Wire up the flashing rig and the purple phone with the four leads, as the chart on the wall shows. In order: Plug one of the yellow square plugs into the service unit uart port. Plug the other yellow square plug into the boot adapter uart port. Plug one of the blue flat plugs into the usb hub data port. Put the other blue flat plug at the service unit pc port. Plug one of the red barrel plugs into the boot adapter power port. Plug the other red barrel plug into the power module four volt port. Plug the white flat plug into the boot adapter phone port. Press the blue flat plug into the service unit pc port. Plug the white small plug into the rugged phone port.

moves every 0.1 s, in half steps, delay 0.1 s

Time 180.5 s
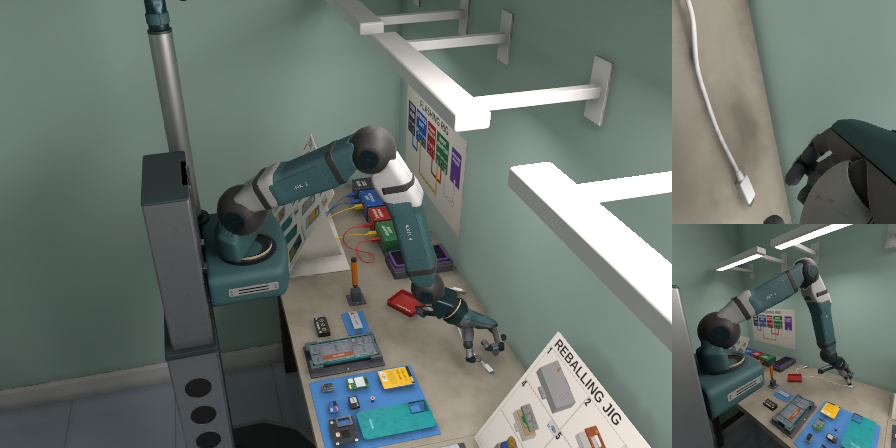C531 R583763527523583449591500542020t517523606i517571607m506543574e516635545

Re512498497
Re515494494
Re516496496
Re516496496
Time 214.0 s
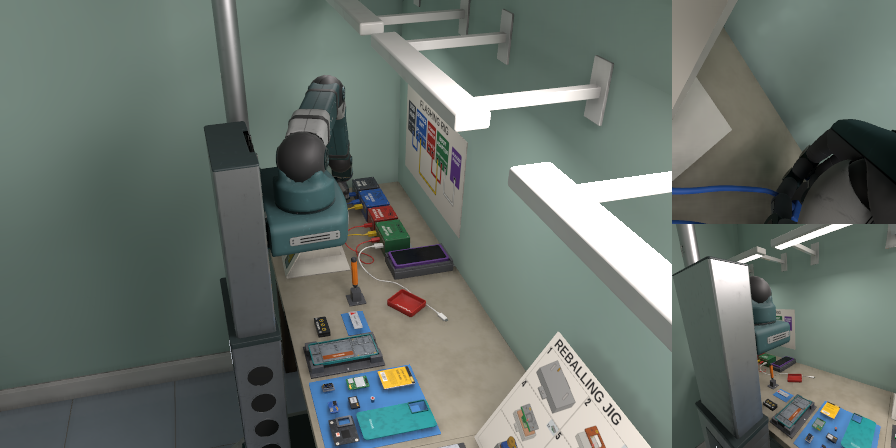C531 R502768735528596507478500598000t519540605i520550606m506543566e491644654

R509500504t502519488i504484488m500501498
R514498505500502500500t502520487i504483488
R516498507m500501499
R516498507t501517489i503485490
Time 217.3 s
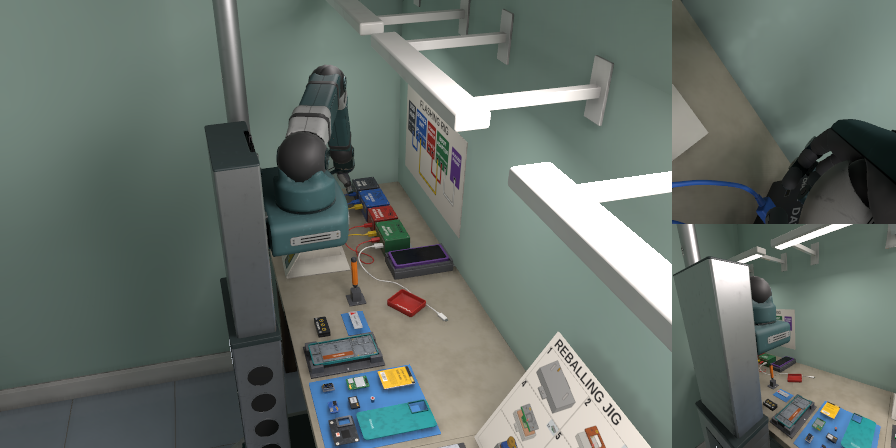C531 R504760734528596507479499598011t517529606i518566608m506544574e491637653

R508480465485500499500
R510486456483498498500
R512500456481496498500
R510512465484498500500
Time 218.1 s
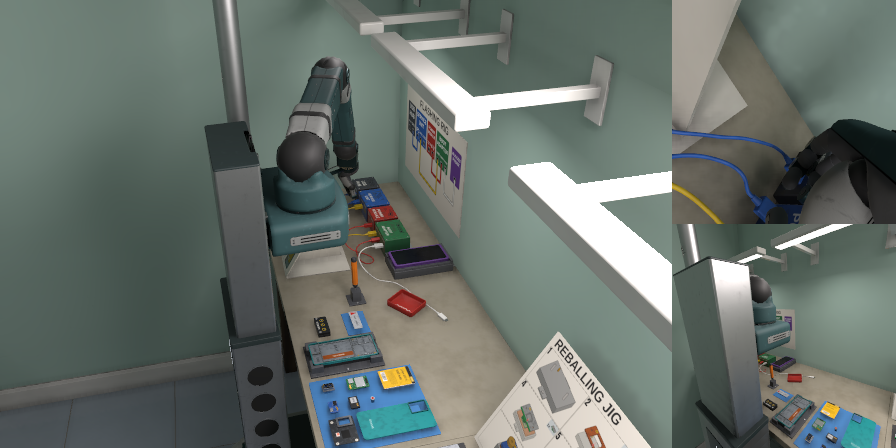C531 R507760722528595490477517596011t517529606i518566608m506544574e493631651

hold
R497518497
R492536494
R495538495
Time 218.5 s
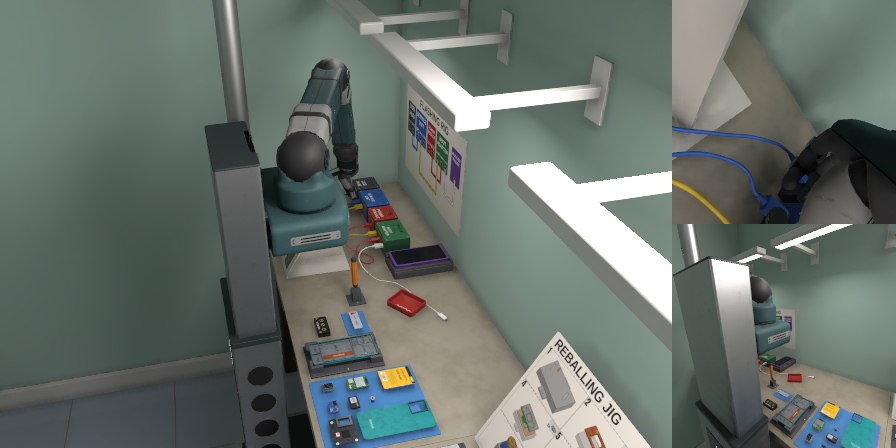C531 R506765721528595489477517596011t517529606i518566608m506544574e493634652

R498528499
R500516498
hold
hold
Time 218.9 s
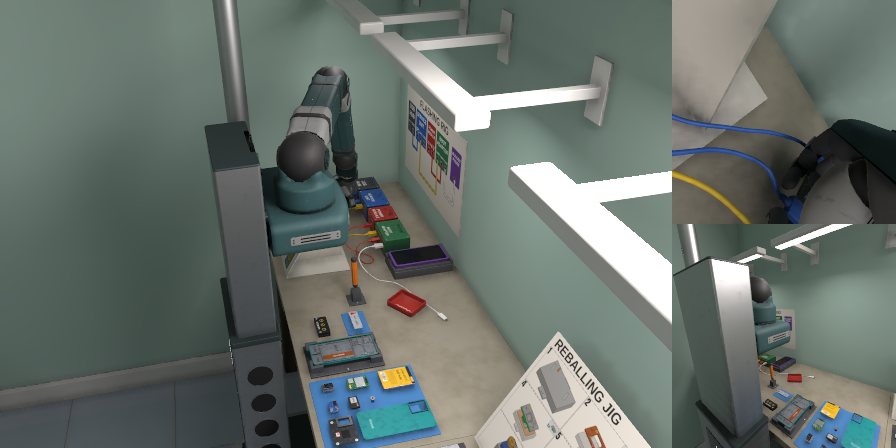C531 R506768721528595490477517596011t517529606i518566608m506544574e493638653

Rt500504501i500495500
hold
Rt500504500i500495500
Ri501495500
Ri501495500
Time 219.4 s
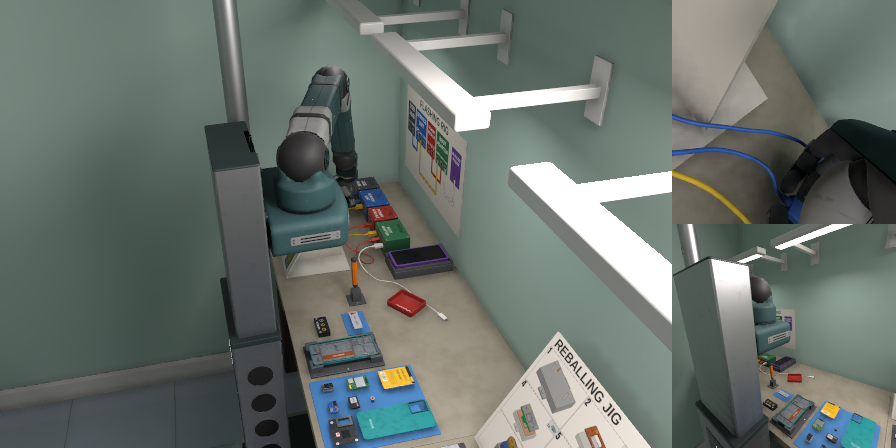C531 R506768721528595490477517596004t518533607i518561608m506544574e493638653

Rt500502500i501494500
R498500500t500503500i500494500
Rt500503500i500500499
Rt500503500
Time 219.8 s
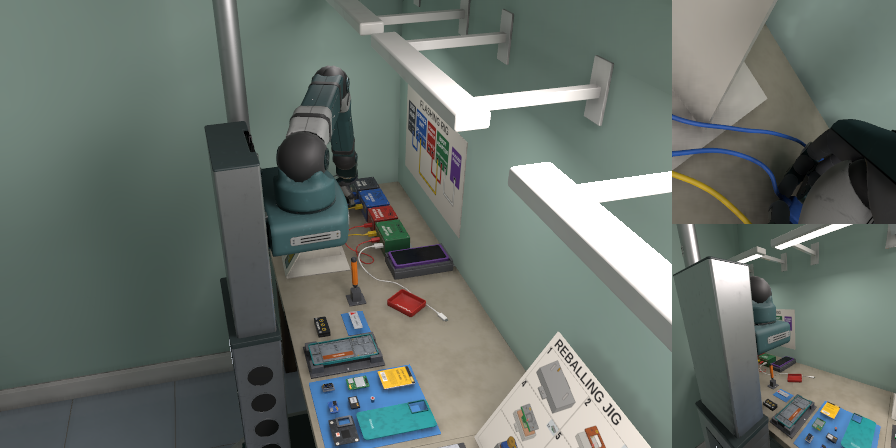C531 R506768721528595490477517596000t518536606i519555609m506544574e493638653

Rt500503500
Rt500503500
Rt500504500
Rt500503498i500496499
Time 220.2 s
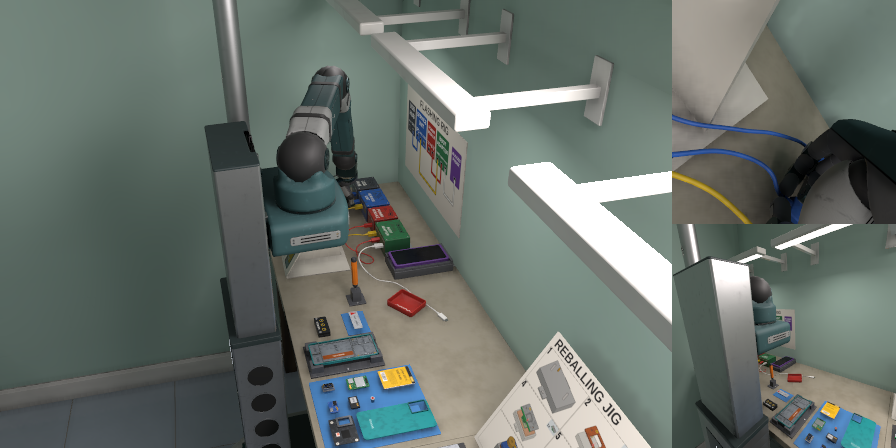C531 R506768721528595490477517596000t518539607i519557608m506544574e493638653

Rt501511493i502488494m500500497
Rt503519486i504481487
Rt504521485i505480486m500500497
Rm500500497
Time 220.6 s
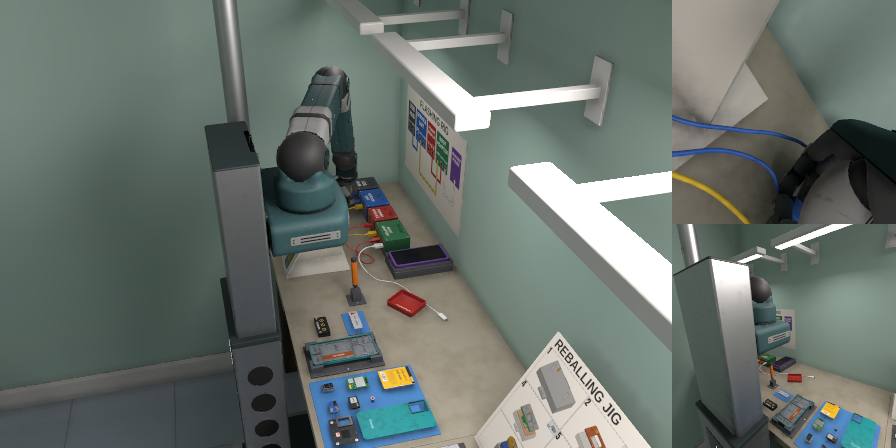C531 R506768721528595490477517596000t518541605i519554606m506544572e493638653

Rt503520486m500500497
Ri504485489m500500497
Rt503518487m500500497
Rm500500497
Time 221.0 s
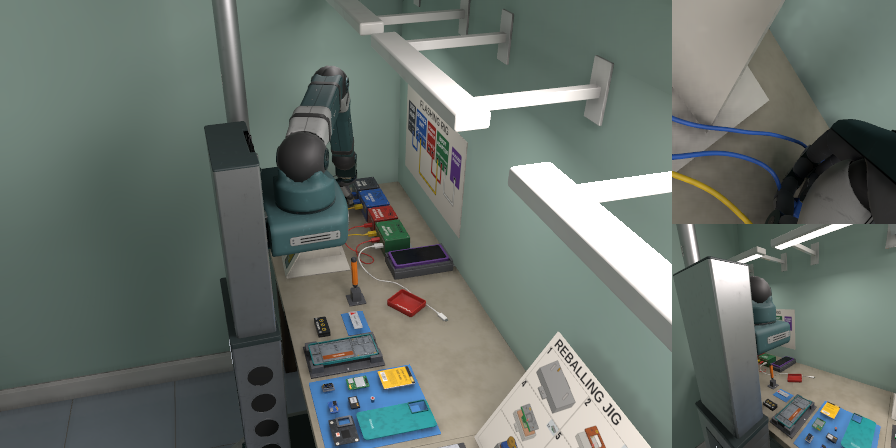C531 R505768721528595490477517596000t518543604i520551605m507544568e493638653

R506498507m500500497
R507498511m500500497
R508498508i504484489
R512498505m500501498
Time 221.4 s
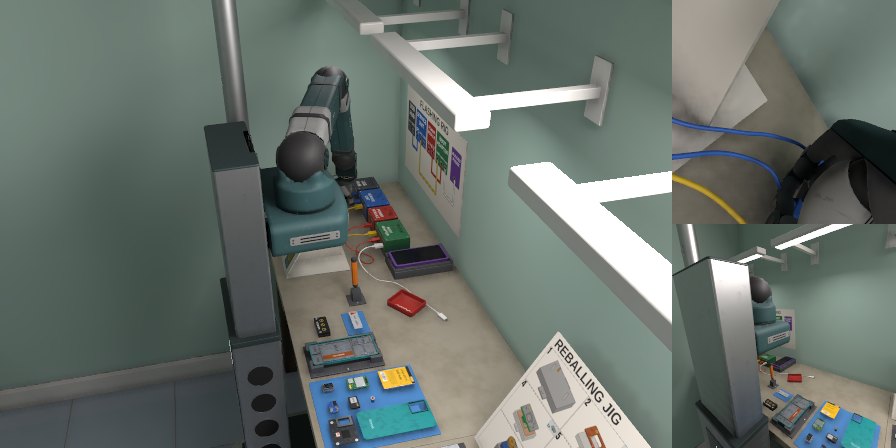C531 R505768721529595490477517596000t518543604i520551605m507544564e493638653

R514498507500502500500
R516500508m500501499
R518500508500504502500
R518498508
